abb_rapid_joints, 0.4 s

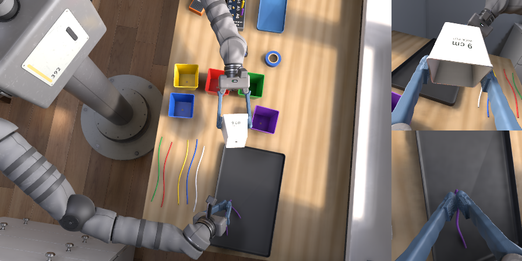R joints 64 19 -68 46 -107 70 -125, 727 -94 61, 20 54 -82, 83 36 44, 0. L joints 25 51 -41 102 -68 27 -73, 592 144 176, 56 -81 -19, -82 -57 1, 83. Camera 592 -81 1211, -9 13 -99, 83 56 0
T_ROB_R: MoveAbsJ [64.5,19.1,-67.9,45.7,-106.7,70.1,-124.6], vmax, fine, tool0;
T_ROB_R: g_MoveTo 0.0;
T_ROB_L: MoveAbsJ [24.7,50.8,-41.0,101.8,-68.3,26.7,-73.4], vmax, fine, tool0;
T_ROB_L: g_MoveTo 82.9;

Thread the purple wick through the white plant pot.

T_ROB_R: MoveAbsJ [61.4,17.8,-66.2,46.2,-108.7,69.9,-124.5], vmax, fine, tool0;
T_ROB_R: g_MoveTo 17.0;
T_ROB_L: MoveAbsJ [19.9,51.0,-31.8,100.2,-60.7,39.1,-88.4], vmax, fine, tool0;
T_ROB_L: g_MoveTo 73.6;
